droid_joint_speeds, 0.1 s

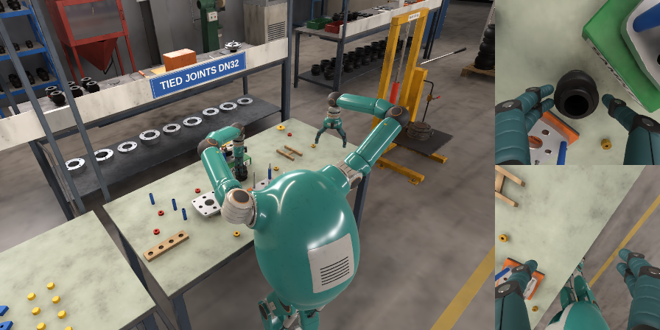R joints 29 124 -3 111 124 -86 155, 367 -412 222, 0 0 -100, -66 -75 1, 121, tips 0 -70 145, 12 68 146, -12 68 147. L joints 120 29 -100 61 -65 76 21, 578 4 78, 0 -2 -100, 85 -53 1, 71, tips 0 46 146, 12 -43 147, -12 -43 147. Torso joints 441. Base. Camera -786 547 1111, 76 -32 -57, -42 -90 -5

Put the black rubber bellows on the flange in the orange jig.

[0.00, 0.00, 0.00, 0.00, 0.00, 0.00, 0.00, 0.05, 0.000, 0.000, 0.000, 0.000, 0.000, 0.000, 0.000, 0.000, 0.000, 0.00, 0.00, 0.00, 0.00, 0.00, 0.00, 0.00, 0.50, 0.000, -0.021, 0.000, 0.000, 0.015, 0.000, 0.000, 0.015, 0.000, 0.000, 0.000, 0.000, 0.00]
